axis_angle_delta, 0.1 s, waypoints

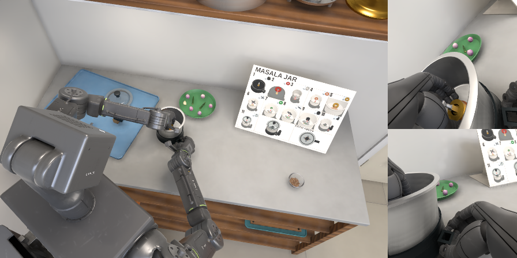R 525 131 24, 18 68 -71, 97 -25 0, 16, tips 13 23 104, 20 52 106, 5 52 105, -8 36 47, -18 35 43. L 542 206 54, 0 0 -100, -93 -38 0, 32, tips 12 -16 105, 20 -62 106, 6 -61 105, -8 -35 49, -19 -34 44. Base. Camera 43 -269 1082, 45 31 -83, 62 -78 5

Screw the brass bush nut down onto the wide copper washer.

right position: -0.1 0.0 0.0; rotation: 0.06 -0.54 0.84 0.4; gripper: 0.2; thumb: 0.2 1.9 -0.6; index: -0.2 -1.0 -0.4; middle: 0.0 -0.9 -0.4; ring: 0.0 0.0 0.0; little: 0.1 -0.1 0.1
left position: 0.0 0.0 -0.1; rotation: 0.55 0.07 0.83 0.5; gripper: 3.2; thumb: 0.0 -0.1 0.0; index: 0.0 0.2 0.0; middle: 0.0 0.0 0.0; ring: 0.0 0.1 0.6; little: 0.1 0.2 0.4
base: 0.0 0.0 0.0
